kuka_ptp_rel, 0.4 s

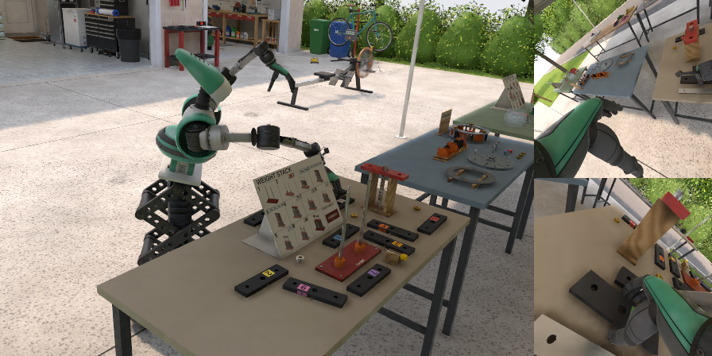R joints 110 19 -119 73 67 -72 106, 668 -141 16, 3 2 -100, 72 -69 1, 65, tips 15 7 124, 21 87 125, 4 87 125, -12 88 121, -27 86 110. L joints 149 60 -89 105 97 -98 46, 458 232 417, 0 0 -100, -100 0 0, 96, tips 15 12 123, 21 -106 124, 4 -106 125, -13 -107 122, -28 -104 102. Torso joints 184. Base. Camera 140 -2188 907, 10 92 -37, 99 -9 5

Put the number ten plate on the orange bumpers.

R: PTP_REL {A1 -0.25, A2 -0.26, A3 0.03, A4 -0.38, A5 -0.06, A6 0.07, A7 -0.01}
R: GRIP(53.1)
R: SET_thumb({thumb_x 0.1, thumb_y 3.3, thumb_z 0.0})
R: SET_index({index_x 0.0, index_y 2.7, index_z 0.0})
R: SET_middle({middle_x 0.0, middle_y -3.5, middle_z 0.0})
R: SET_ring({ring_x 0.0, ring_y -4.7, ring_z 0.0})
